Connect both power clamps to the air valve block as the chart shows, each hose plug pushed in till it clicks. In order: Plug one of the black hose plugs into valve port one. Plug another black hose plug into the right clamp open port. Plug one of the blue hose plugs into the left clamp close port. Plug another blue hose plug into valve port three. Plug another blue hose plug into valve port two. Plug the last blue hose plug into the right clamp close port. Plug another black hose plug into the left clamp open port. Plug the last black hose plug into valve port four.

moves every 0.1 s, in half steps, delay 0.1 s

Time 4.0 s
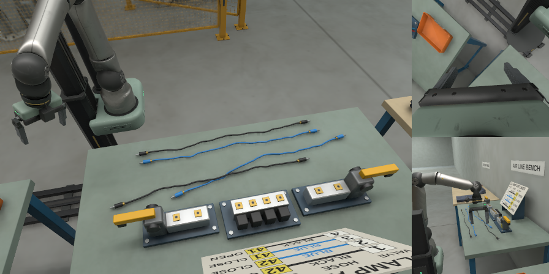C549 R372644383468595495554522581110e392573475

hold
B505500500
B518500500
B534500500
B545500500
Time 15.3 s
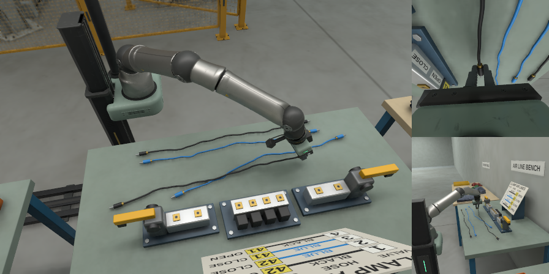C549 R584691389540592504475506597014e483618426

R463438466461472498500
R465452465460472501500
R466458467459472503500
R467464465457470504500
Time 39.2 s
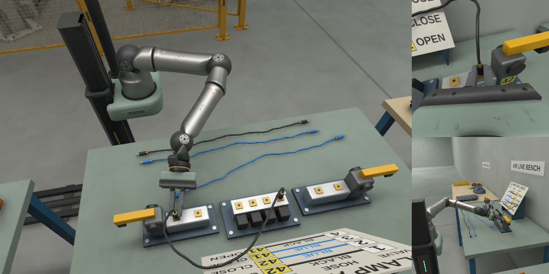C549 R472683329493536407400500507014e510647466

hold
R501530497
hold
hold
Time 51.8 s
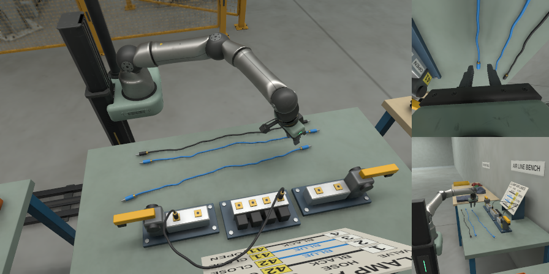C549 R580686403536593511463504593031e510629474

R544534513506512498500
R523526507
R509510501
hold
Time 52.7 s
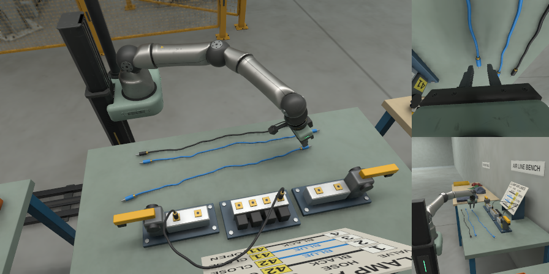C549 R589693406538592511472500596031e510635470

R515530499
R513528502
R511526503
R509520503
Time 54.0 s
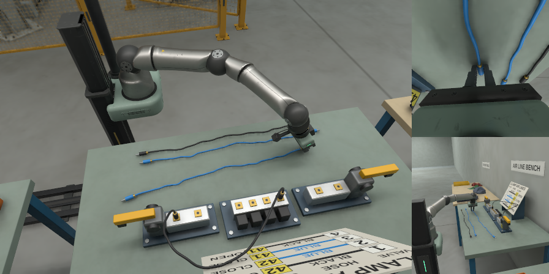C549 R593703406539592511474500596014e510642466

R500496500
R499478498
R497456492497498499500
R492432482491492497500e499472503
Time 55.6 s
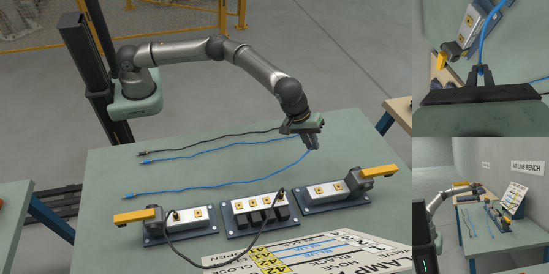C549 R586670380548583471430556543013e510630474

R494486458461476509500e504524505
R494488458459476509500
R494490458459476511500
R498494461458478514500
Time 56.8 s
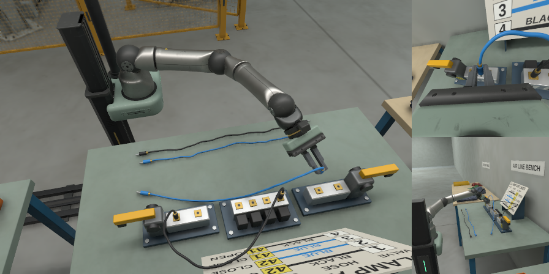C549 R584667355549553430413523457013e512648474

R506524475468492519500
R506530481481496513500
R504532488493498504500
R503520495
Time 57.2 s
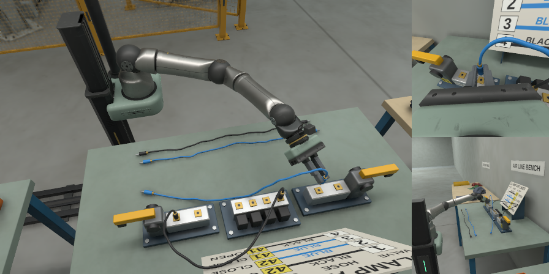C549 R586672350547543423415501448013e511658472

R502506499
R500500500
hold
hold
hold
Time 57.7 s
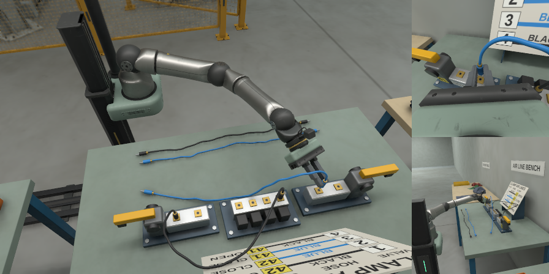C549 R586675349547543423415501448013e511659471

hold
R503508501
R505514503
R505516503
R503516501
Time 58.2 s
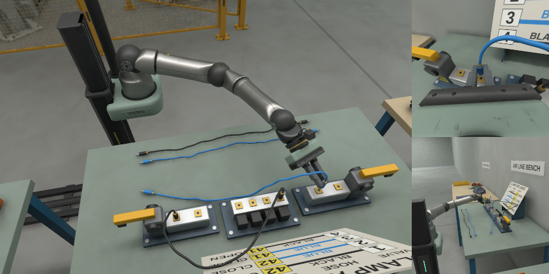C549 R587677349547543423415501448013e511660471

R503518501
R500520500
R500520500
R502522499
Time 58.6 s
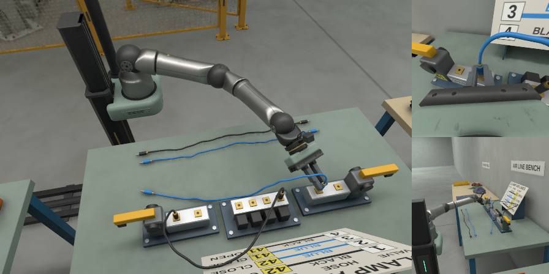C549 R587680349548542423415501448013e511661471

R502526499
R502526499
R502528499
R502530499503498503500
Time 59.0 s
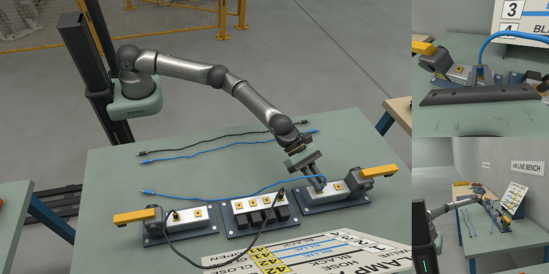C549 R587682350548541422415501448013e510663471

R502532499
R501534497
R501528497
R503530497
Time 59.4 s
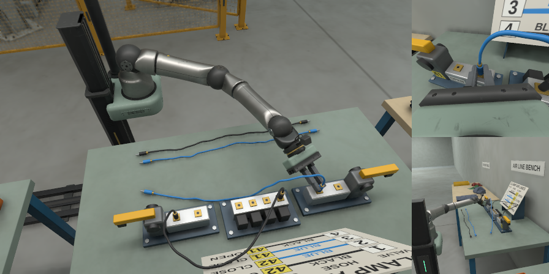C549 R587683350548540422415501447013e510664472

R503534497
R503536497
R503538497506500504500
hold
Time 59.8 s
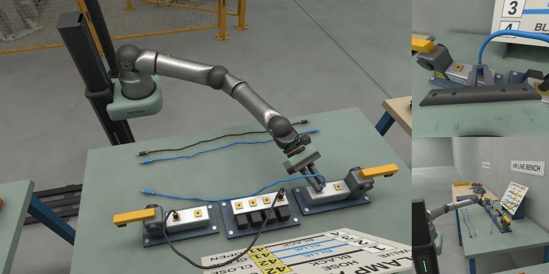C549 R587683350549539422415501447013e510664472

R503540497
hold
hold
hold
R503528497
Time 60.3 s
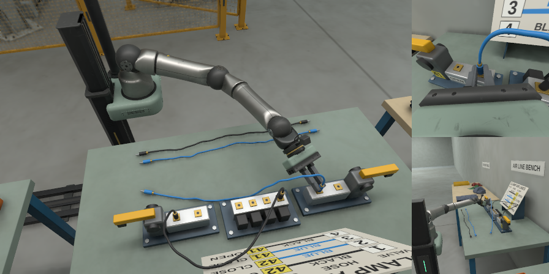C549 R587684350548539422415501448013e510665472

R503518497
R503510497
R501504497
R501502497
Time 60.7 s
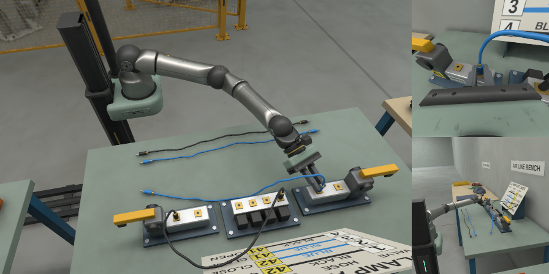C549 R587684350548542423415500448013e510663472

R501500497
hold
hold
R500500500
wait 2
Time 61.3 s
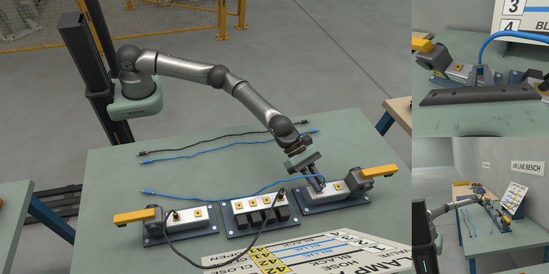C549 R587684350548542423415500447013e510663471

hold
R500500500500500500518
hold
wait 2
R497496505
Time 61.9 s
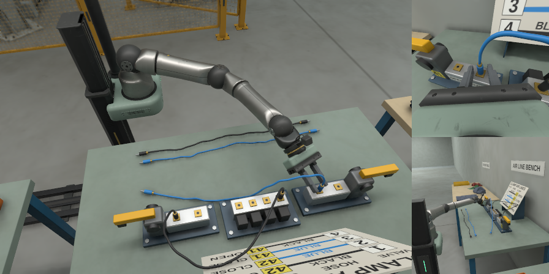C549 R587684350548542423415500447031e511663471

R487486519
R477472537503498501500
R459458549506492504500
R447452551511484509500e507474554
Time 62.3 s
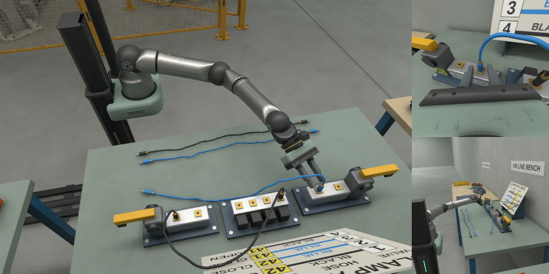C549 R584680354548543424415500447031e512661478

R442456542520476515500
R439462531526470521500
R434468524529468524500
R426474518528472529500e497434459
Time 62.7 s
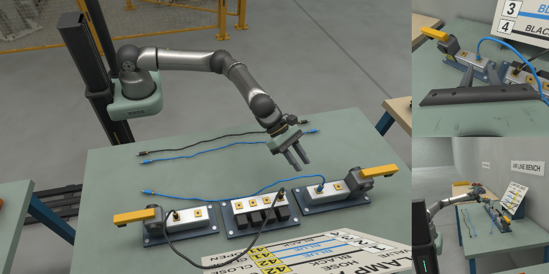C549 R572671364555557439426500433031e513652485

R410476515528476533500e494446456
R394478512525480536500e492452456
R384484505521484539500e491460453
R376492501518486541500e491476453
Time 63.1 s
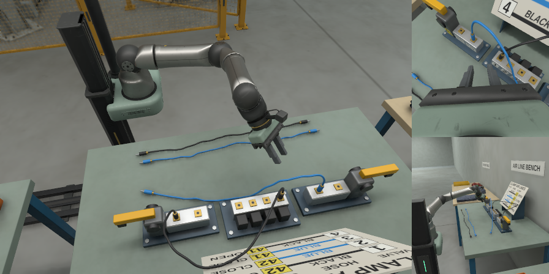C549 R553665368548579463440499420031e512639477

R372498496514488542500e491490461
R372504494512490542500e492500463
R370510490511490541500e492510456
R372514488509490541500e491502461
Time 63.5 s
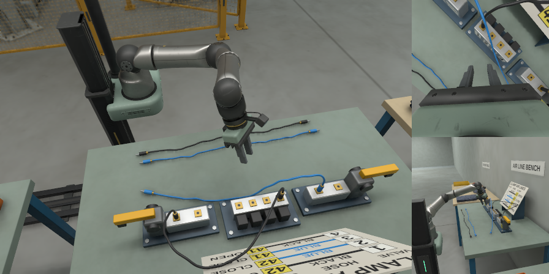C549 R525664368524594475450491414031e510637468

R373520485511488541500e489490468
R375524486513486540500e489502459
R374528483515486539500e487522449
R376532482518486536500e484508453
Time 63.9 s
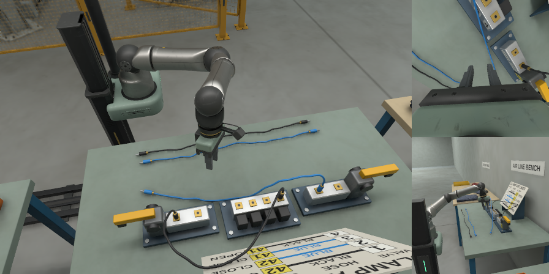C549 R497669365498599485462485409031e508637460

R379536483521484533500e481504449
R383538484523484530500
R387546485521488525500
R396552486518492517500e478532453
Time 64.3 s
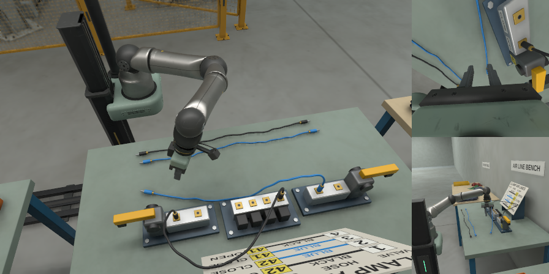C549 R471676361475597498477492403031e504640449

R412554489512494511500e483536461
R432550493506496506500e487532475
R457542497e494524487
R477532501e498520494
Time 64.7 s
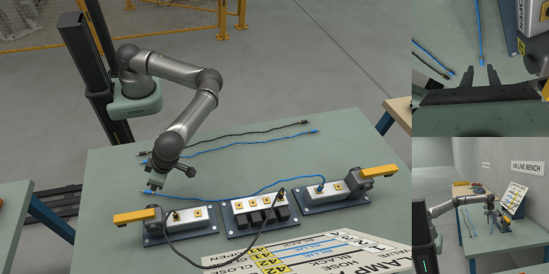C549 R451688359466594506482500402031e500646440

hold
R497504499500500500500
hold
R500500500
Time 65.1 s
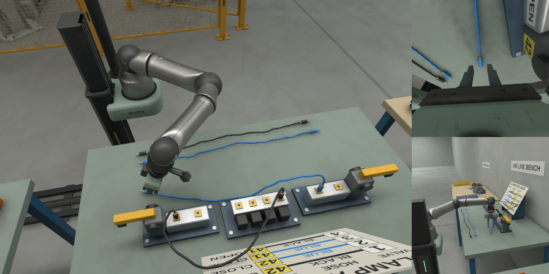C549 R448692359466594506482500402031e500649440

R498504501
R494514502500502500500
R491524503
R489530504500502500500
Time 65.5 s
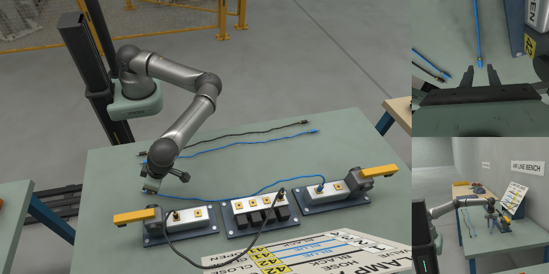C549 R448694359466594506482500402031e500649440

R490530501
R490528501e497522497
R490526501e497522499
R492522501
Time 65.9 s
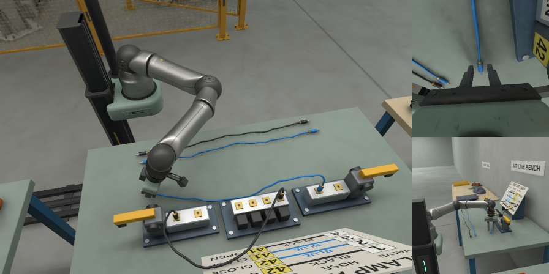C549 R445700360466594507481500402031e499653439

R496514501
hold
hold
R498500501
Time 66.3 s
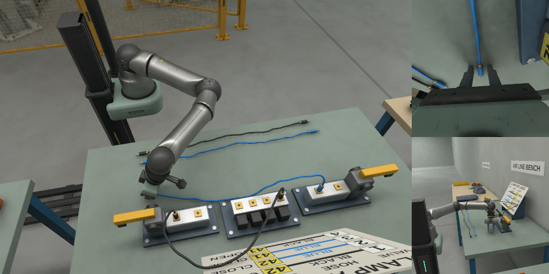C549 R444703360466594507481500402031e499655439

hold
R500500500500500500469
hold
hold
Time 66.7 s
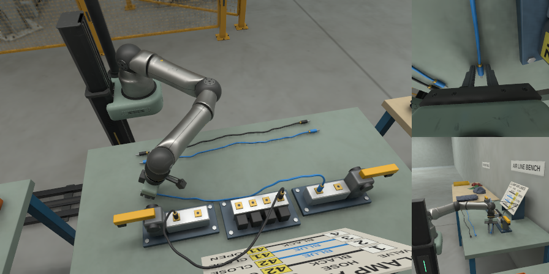C549 R444703360466594507481500402014e499655439

hold
R500490500
R500468500
R502440499
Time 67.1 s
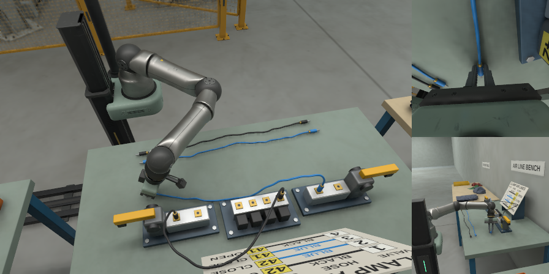C549 R444702360466594507481500402013e499655439

R505412496
R508394491499502498500e492448488
R510384486499504496500e483440480
R513380483500506494500e479430480
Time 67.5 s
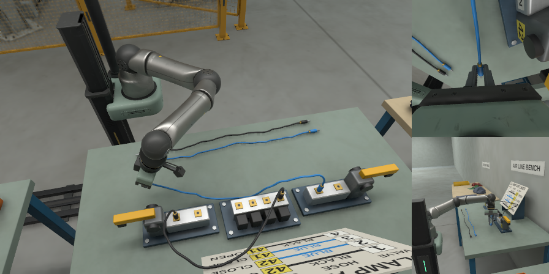C549 R445681359467594506480499402013e499644438

R517380482499510490500e471406482
R522386476497512484500e460382486
R527386472496516480500e444370491
R531386467492520475500e430368492
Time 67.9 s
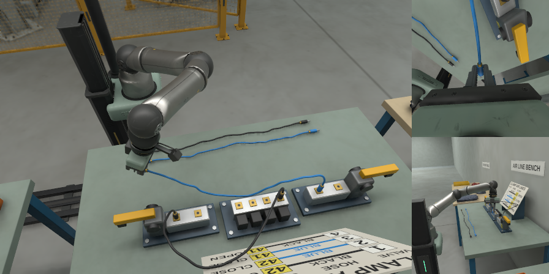C549 R450655354476597507472500404013e492624434

R538388462488522470500e423388492
R546392460485524467500e423410490
R553396455482528466500e430434487
R558402453480530465500e445456487
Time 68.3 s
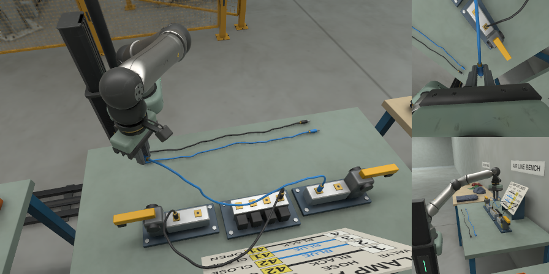C549 R459629345499600500455499411013e475599431

R563414454478528465500e460470492
R567428455476528466500
R570440456472530465500
R572454457470530468500
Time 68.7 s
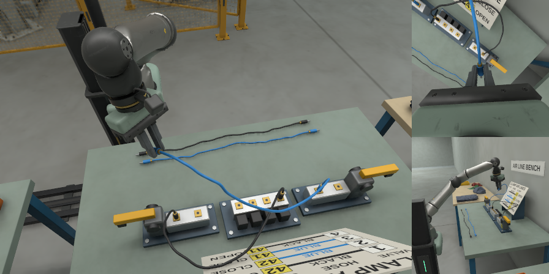C549 R472611335522595480436499423013e465591429

R574468463469530470500
R575480465468530473500
R575492473467530475500
R575506477465530476500
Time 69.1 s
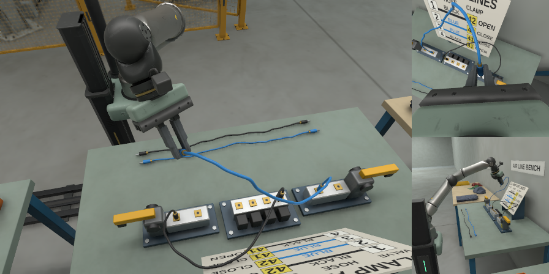C549 R488603327535581453420500440013e471588438

R572518482463530478500
R570530489462530481500e585546577
R570542496461530483500
R573556503460528486500
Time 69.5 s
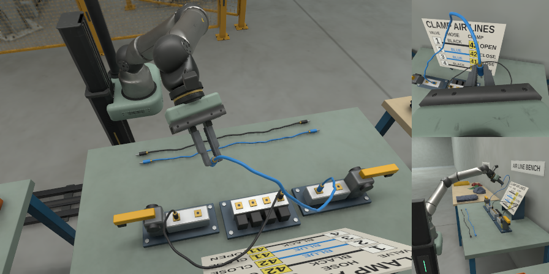C549 R504607324533559426408500460014e487594453

R571572512460522488500
R568588520468516492500e562588568
R559600525477510495500e554594554
R551606527486504496500
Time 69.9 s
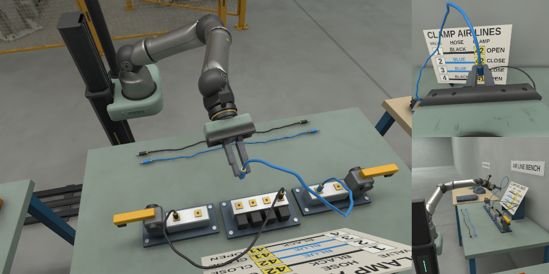C549 R520624327525535410404500474014e503610469

R544610530
R536612532498500501500
R530616532e523596532
R522614529
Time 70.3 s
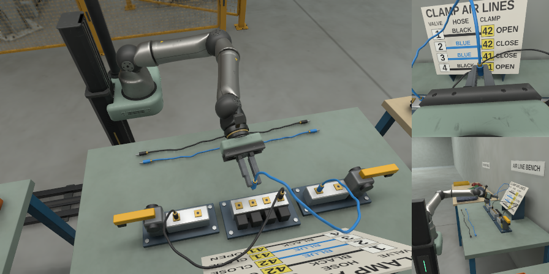C549 R529649334524531408403500475014e510628478

R516608522
R509592516
R503570509
R499544504
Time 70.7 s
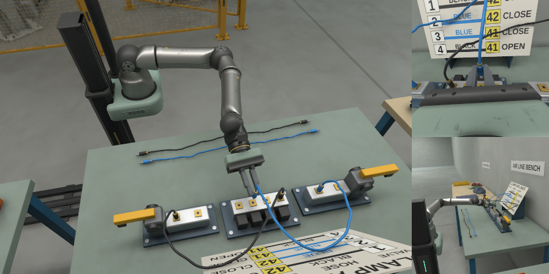C549 R532671339524531408403500475014e513648483

R499520503
hold
hold
hold
R502502499
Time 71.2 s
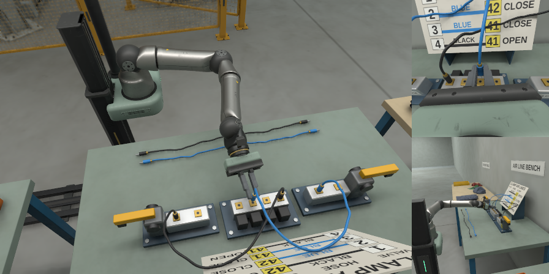C549 R532675339524531408403500475014e513653484

R504510501
R506516500
R506516500
R504516501
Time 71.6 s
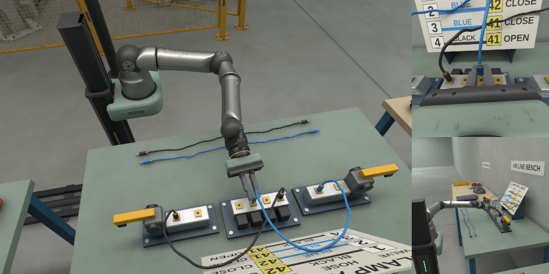C549 R533677339524531408403500475014e513654483

R503518501
R500518500
R500526500
R502532499
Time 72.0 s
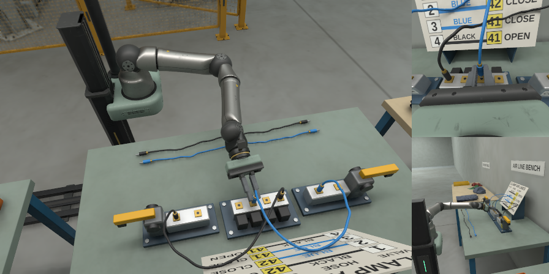C549 R533679339524529407403500475014e512658484

R502534499
R501536497
hold
hold
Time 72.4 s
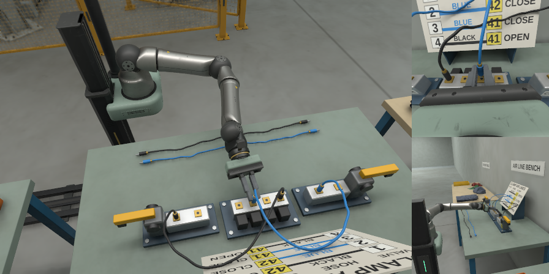C549 R533679339524526407403500475014e512661484

hold
R501534497
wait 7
R501528497
R501520497
